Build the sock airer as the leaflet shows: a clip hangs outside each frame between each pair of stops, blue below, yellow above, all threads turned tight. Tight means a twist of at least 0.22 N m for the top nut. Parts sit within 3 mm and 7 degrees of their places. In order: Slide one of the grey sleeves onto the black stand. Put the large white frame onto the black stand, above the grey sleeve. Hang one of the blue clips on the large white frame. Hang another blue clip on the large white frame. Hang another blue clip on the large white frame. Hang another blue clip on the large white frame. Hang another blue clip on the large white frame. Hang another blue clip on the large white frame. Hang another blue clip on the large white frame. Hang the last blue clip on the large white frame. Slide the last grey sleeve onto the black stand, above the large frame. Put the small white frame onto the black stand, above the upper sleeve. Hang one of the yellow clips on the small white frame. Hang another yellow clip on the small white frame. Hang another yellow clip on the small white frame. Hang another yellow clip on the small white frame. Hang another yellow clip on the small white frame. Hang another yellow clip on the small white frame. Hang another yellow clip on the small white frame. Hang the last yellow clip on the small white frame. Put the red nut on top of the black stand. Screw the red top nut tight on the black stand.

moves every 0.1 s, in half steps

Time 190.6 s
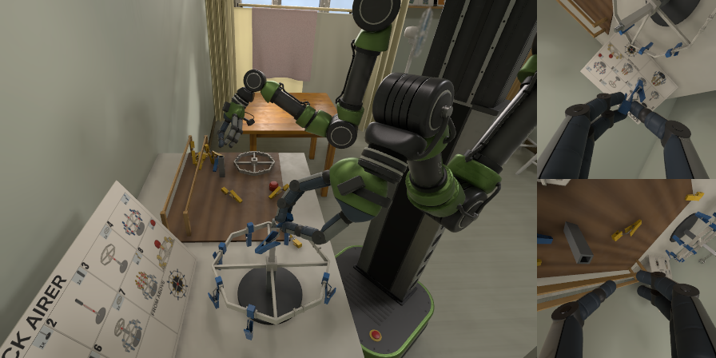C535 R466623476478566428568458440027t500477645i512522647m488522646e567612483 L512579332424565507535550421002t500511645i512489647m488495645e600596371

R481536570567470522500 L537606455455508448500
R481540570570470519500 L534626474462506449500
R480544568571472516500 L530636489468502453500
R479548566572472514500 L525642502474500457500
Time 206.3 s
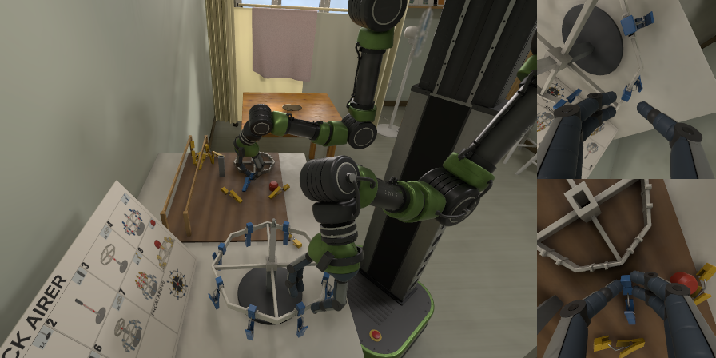C535 R489654474515599503592488463010t500487645i512513646m488514646e580612483 L523624331468594490571517432028t500523645i512478647m488479646e602600379

Rt500502499i500497499m500497499
Rt500499500i500501500m500501500
Rt500498500i500502500m500502500
Rt500497500i500503500m500503500
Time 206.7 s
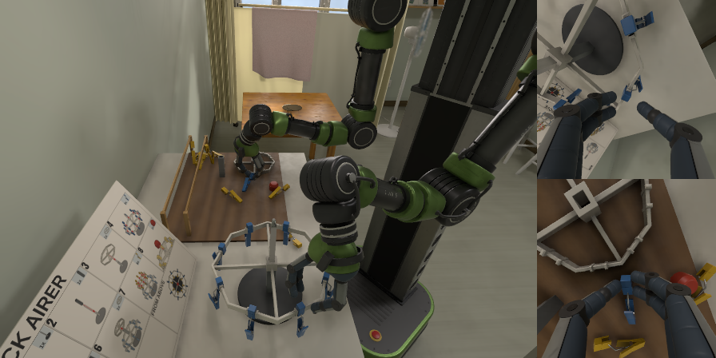C535 R489654474515599503592488463013t500485645i512515647m488515647e580612483 L523624331468594490571517432028t500523645i512478647m488479646e602600379

Rt500496500i500504500m500504500
Rt500490500i500510500m500510500
hold
Ri500507500
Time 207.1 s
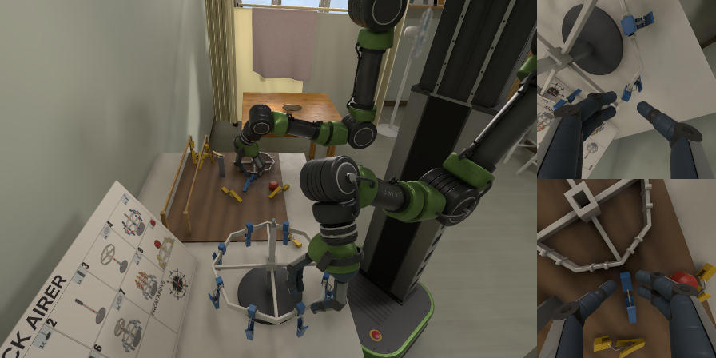C535 R489654474515599503592488463029t500476645i512522647m488523647e580612483 L523624331468594490571517432028t500523645i512478647m488479646e602600379

Rt500497500
hold
R502494499
R500486500
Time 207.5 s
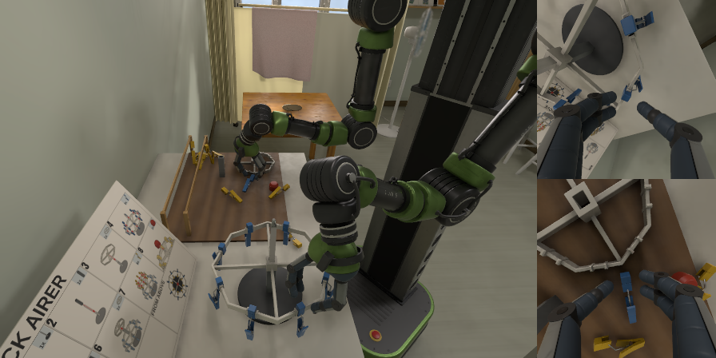C535 R489654474515599503592488463035t500474645i512526647m488526647e580612483 L523624331468594490571517432028t500523645i512478647m488479646e602600379

R499472498
R498458495
R500444489
R500436485
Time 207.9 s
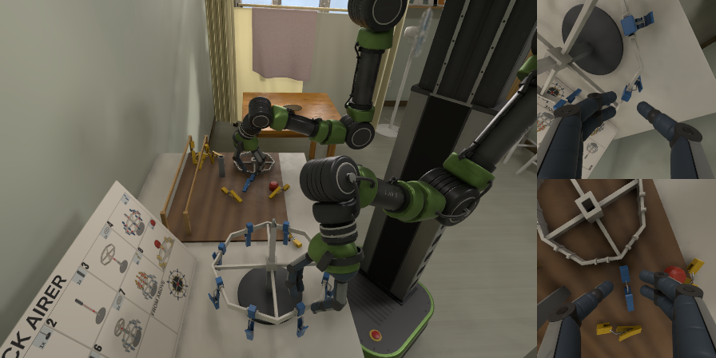C535 R488646473514599503592488463035t500473645i512526647m488526647e578612482 L523624331468594490571517432028t500523645i512478647m488479646e602600379

R502440484
R501452487
R503472492
R503486497
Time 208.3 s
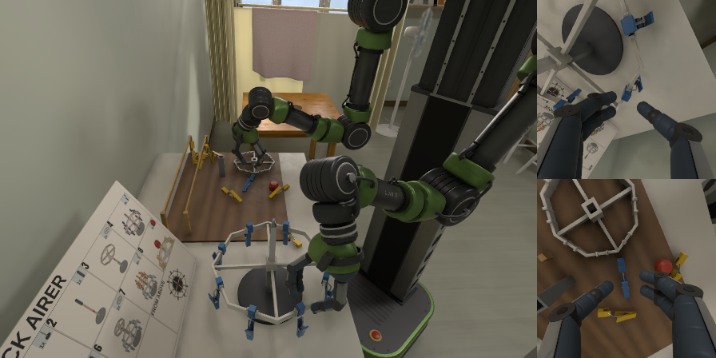C535 R488639470515599503592488463035t500473645i512526647m488526647e575612482 L523624331468594490571517432028t500523645i512478647m488479646e602600379

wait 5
R501500502
hold
hold
hold
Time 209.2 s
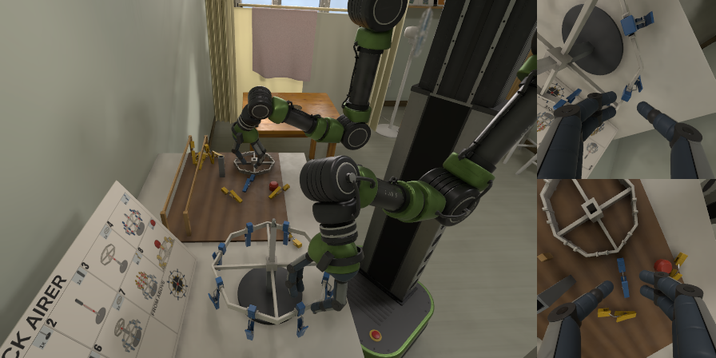C535 R488639471515599503592488463035t500473645i512526647m488526647e575612482 L523624331468594490571517432028t500523645i512478647m488479646e602600379

R499504492498498505500i500499500
R496512482498496510500t500504499i500497499m500497499
R494522468496494515500t500503500i500496500m500497500
R491528460496492520500t500502500i500498500m500498500
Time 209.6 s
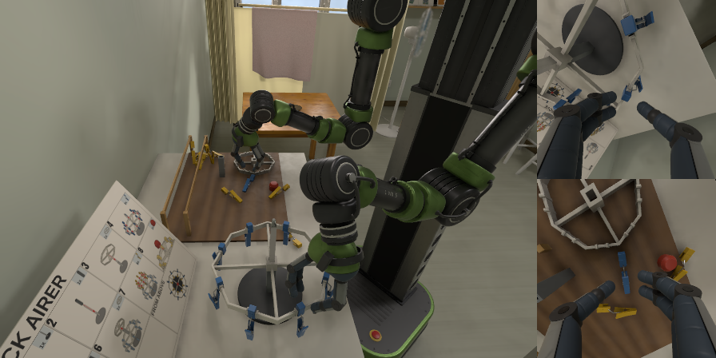C535 R487641467509600502593492465030t500476645i512523646m488523646e577612482 L523624331468594490571517432028t500523645i512478647m488479646e602600379

R491528460494492520500t500504499i500496499m500496499
R492522468494494516500t500501500i500499500m500499500
R496512482t500503499i500497499m500497499
R499504492498498505500t500500501i500500501m500500501
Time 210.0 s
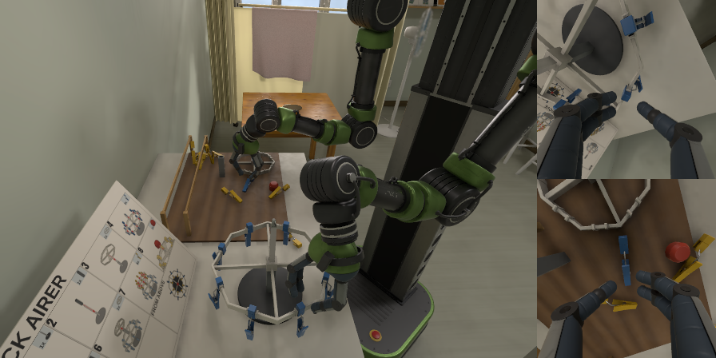C535 R485645462501600500595499468026t500478645i512521646m488522646e581612484 L523624331468594490571517432028t500523645i512478647m488479646e602600379

Rt500503500i500497500m500498500
Rt500498501i500501501m500501501
hold
R503500501i500502500
R503506503499500498500
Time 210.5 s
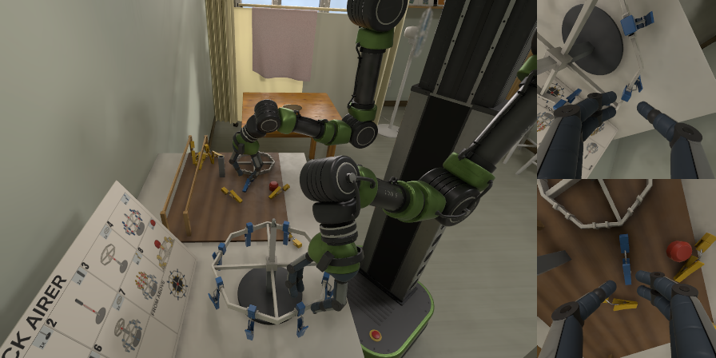C535 R485645462500600500595500469027t500477645i512521647m488521647e581612484 L523624331468594490571517432028t500523645i512478647m488479646e602600379

R504516505
R504530505498502496500
R504542505498502496500
R503546503
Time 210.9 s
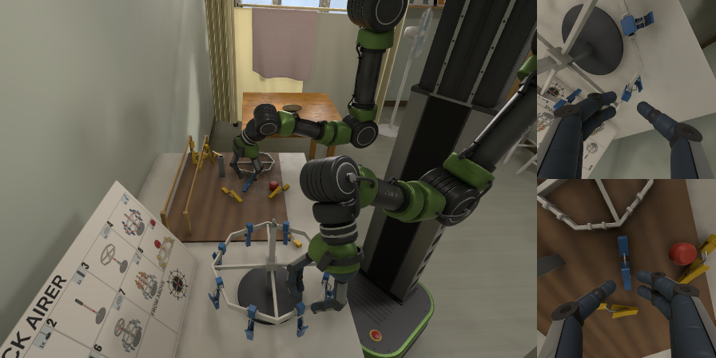C535 R485650462502600499595498468028t500477645i512522646m488522647e582612484 L523624331468594490571517432028t500523645i512478647m488479646e602600379

R503542503
R503530501
R503518501
hold
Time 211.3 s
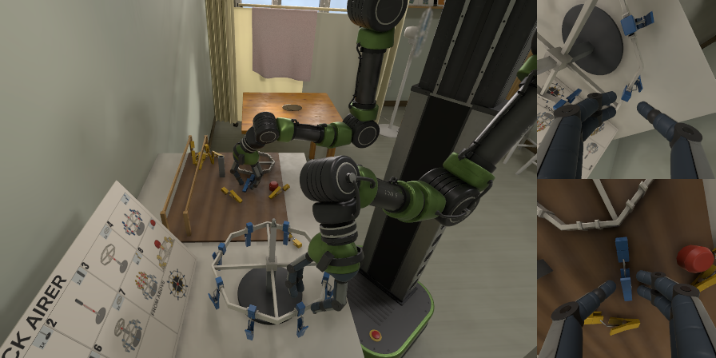C535 R486656463502600499595497468028t500477645i512522646m488522647e583611484 L523624331468594490571517432028t500523645i512478647m488479646e602600379

hold
hold
Rt500504500i500496500m500495500
Rt500505500i500495500
Rt500505500m500495500
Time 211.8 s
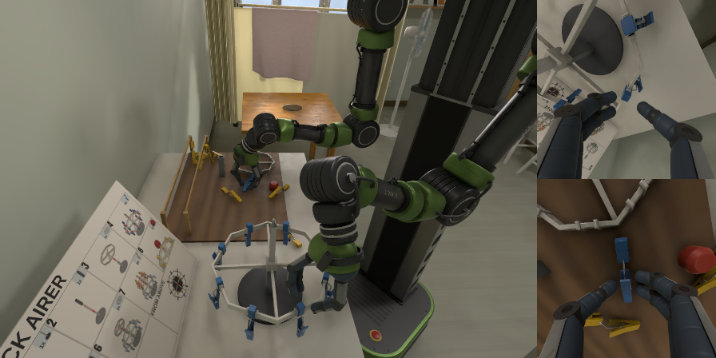C535 R486656463502600499595498468024t500479645i512520646m488520647e583611484 L523624331468594490571517432028t500523645i512478647m488479646e602600379

Rt500505500i500495500m500495500
Rt500505500i500495500m500495500
Rt500505500i500495500m500494500
Rt500505500i500495500m500494500
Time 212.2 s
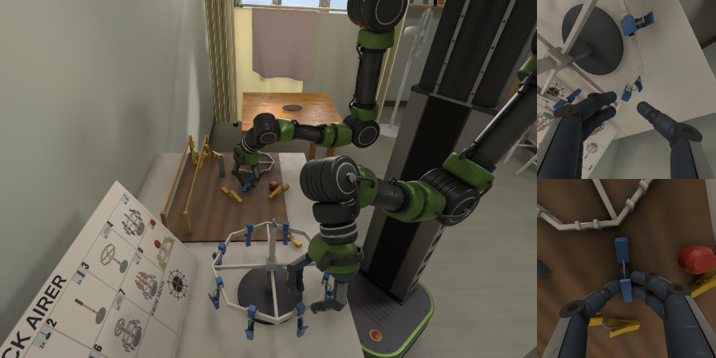C535 R486656463502600499595498468011t500486645i512514647m488513647e583611484 L523624331468594490571517432028t500523645i512478647m488479646e602600379

Rt500505500i500495500m500494500
Rt500501500i500499500m500498499
Rt500504498i500498499m500496498
Rt500507497i500495498m500493497
Rt500509496i500494497m500492497
hold
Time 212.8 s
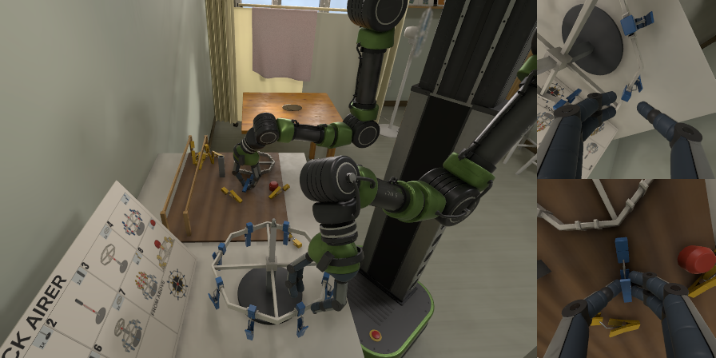C535 R486656463502600499595498468007t500487646i512512647m488512647e583611484 L523624331468594490571517432028t500523645i512478647m488479646e602600379

R501490502t500509496i500494497m500491496
R501478502i500494498
R500460500
R502446499
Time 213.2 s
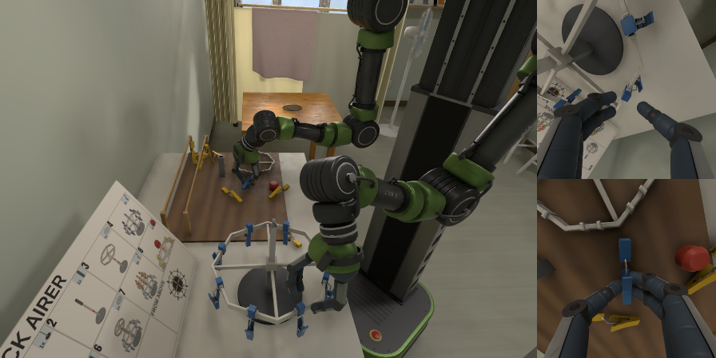C535 R486653463502600499595498468005t500488645i512510646m488511647e582611484 L523624331468594490571517432028t500523645i512478647m488479646e602600379

R502436499
R504434498
R501438493491506500500
R502446484479512498500
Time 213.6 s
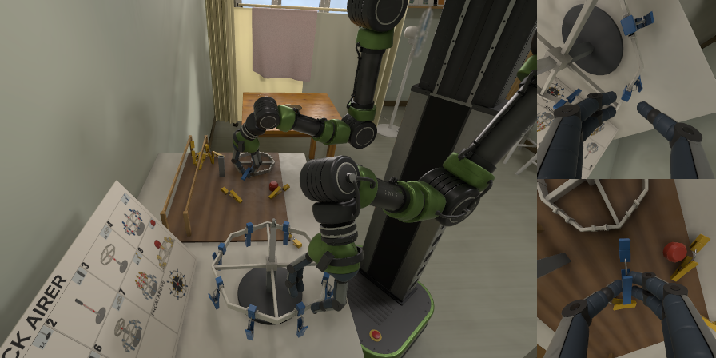C535 R486644462502600498595498468005t500488645i512510646m488511647e580612483 L523624331468594490571517432028t500523645i512478647m488479646e602600379

R499458470462524498500
R498468457450534496500 L505498502
R499476448442542493500 L518492512495504504500
R498478446439546492500 L537486525492510510500
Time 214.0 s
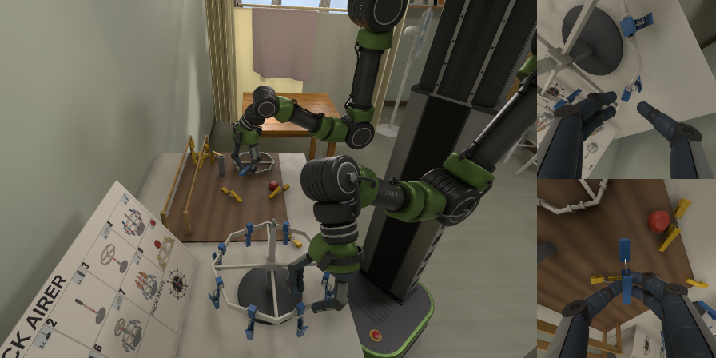C535 R485636455501596471587485453005t500488645i512510646m488511647e578612482 L524624331468594490571517432028t500523645i512478647m488479646e603600380

R500478445439546490500 L563478553484520523500
R500478445440548488500 L584472579479528531500
R500478445440548483500 L586470604477534537500
R501480443441548481500 L575472622478536538500
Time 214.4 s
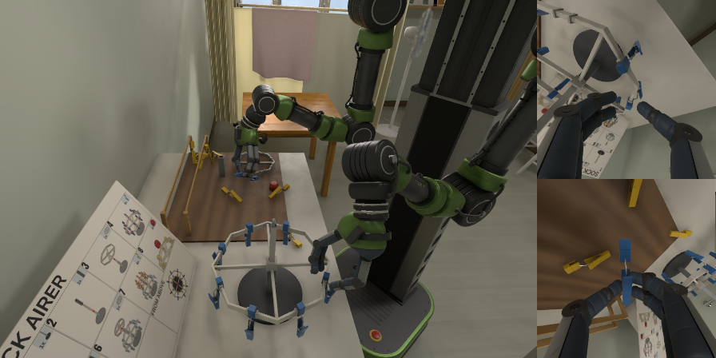C535 R484633446495582443572463441005t500488645i512510646m488511647e579612482 L533620340455588486560519422028t500523645i512478647m488479646e624609390

R499480444444548477500 L549476634480536539500
R498482442445548474500 L526482640484538542500
R498482442447548469500 L498486641487538543500
R499482439448550466500 L475490639488538542500
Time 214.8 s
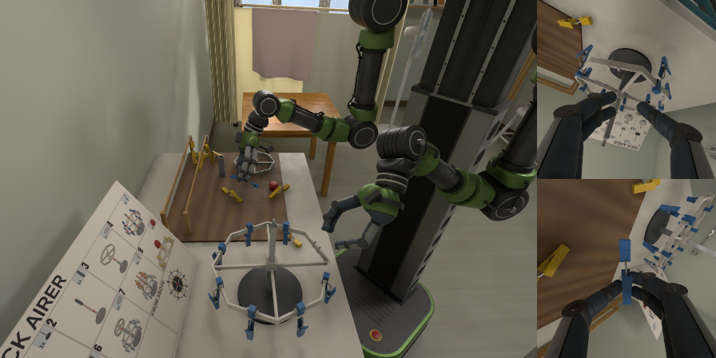C535 R484629434483557419544431443005t500488645i512510646m488511647e581612483 L541616366430571490534520408028t500523645i512478647m488479646e650612398

R500480441451550465500 L447494631493538543500
R500480441452550462500 L424498620495538542500
R500480441453548460500 L404502603497540543500
R499480439455548459500 L388506588498540540500
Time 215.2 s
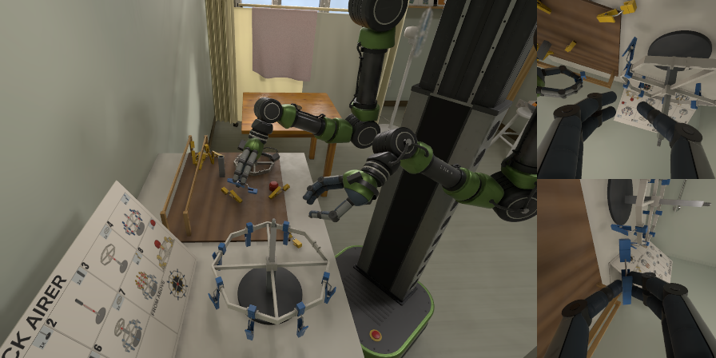C535 R483625423468537413510410458005t500488645i512510646m488511647e583611484 L529614388414551504507521402028t500523645i512478647m488479646e656611396

R499480439458546455500 L376510566502538539500
R500480441461544456500 L374512546503536536500
R500482452468536462500 L391510525505530531500
R501486464476526471500 L417508511504522523500
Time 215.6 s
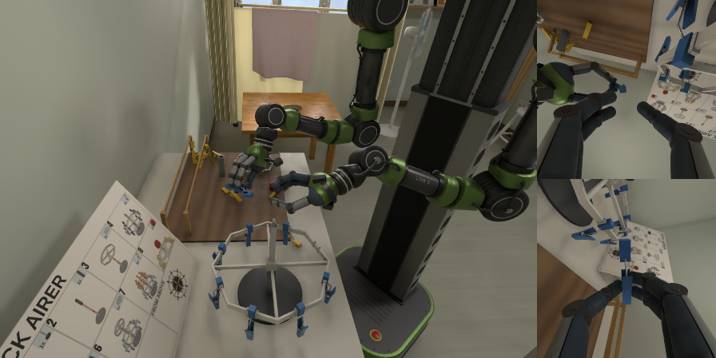C535 R482622412453527416477404482005t500488645i512510646m488511647e583611485 L507616398408532524482521404028t500523645i512478647m488479646e646612397

R503490481486514482500 L453504503502512514500
L480502500501506506500
hold
hold
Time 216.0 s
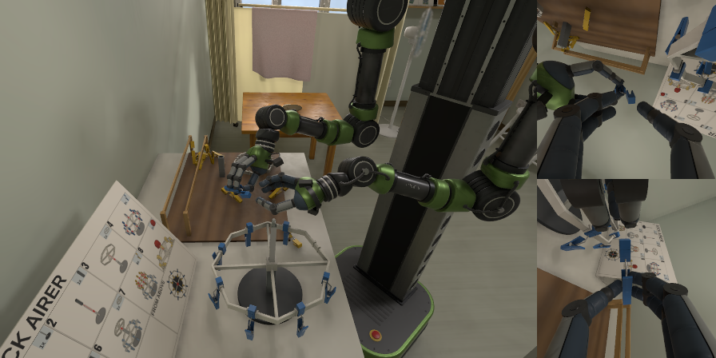C535 R482621410450526417469406490005t500488645i512510646m488511647e583611485 L501616398408526529475520405028t500523645i512478647m488479646e642612397

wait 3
L501500502
L501500502
hold
hold
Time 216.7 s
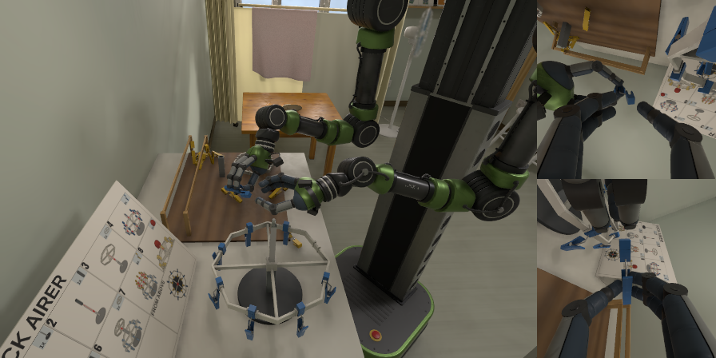C535 R482621410450525417469405490005t500488645i512510646m488511647e583611485 L501616398408526529475520405028t500523645i512478647m488479646e642612397

L498498496503504497500
L494498492507510492500
L487496486513516490500
L481496487514520487500
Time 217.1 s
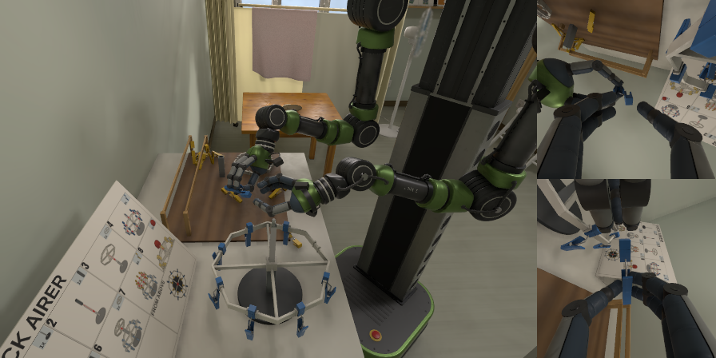C535 R482621410450525417469405490005t500488645i512510646m488511647e583611485 L500617397411529536471526408028t500523645i512478647m488479646e640612397

L475498494513518490500
L472500502509514491500
L474504510
L476506511
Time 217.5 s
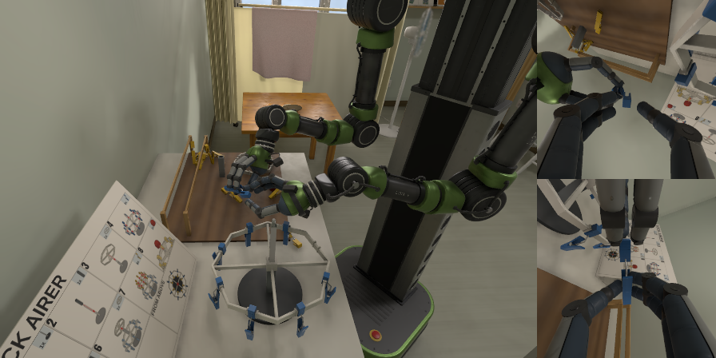C535 R482621410450525417469405489005t500488645i512510646m488511647e583611485 L495617397416531545465532412028t500523645i512478647m488479646e633611396

L483506510
L490504507
L495500504
hold
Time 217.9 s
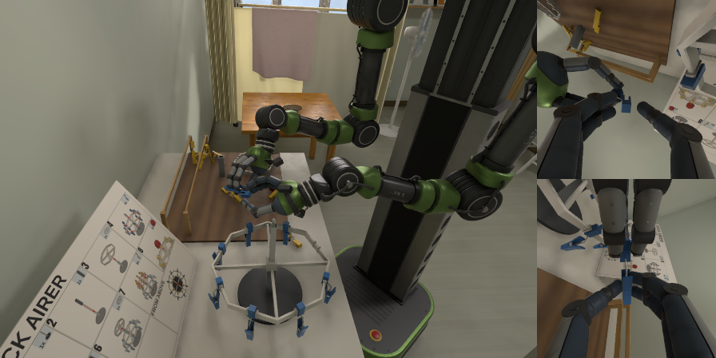C535 R482621410450525417469405490005t500488645i512510646m488511647e583611485 L492618398416531545465532412028t500523645i512478647m488479646e630611396

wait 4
L504498500
hold
hold
hold
Lt500497500i500504500m500504500
Lt500496500i500505500
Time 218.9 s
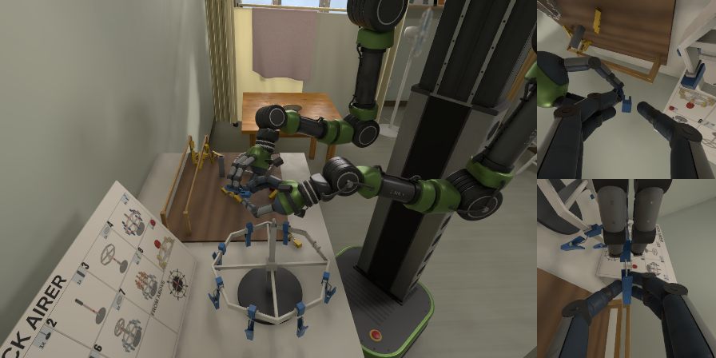C535 R482621410450525417469405490005t500488645i512510646m488511647e583611485 L493618398416531545465532412027t500523645i512479647m488479646e630611396

Li500505500m500504500
Lt500496500i500505500m500504500
Lt500496500i500505500m500504500
Lt500496500i500505500m500504500
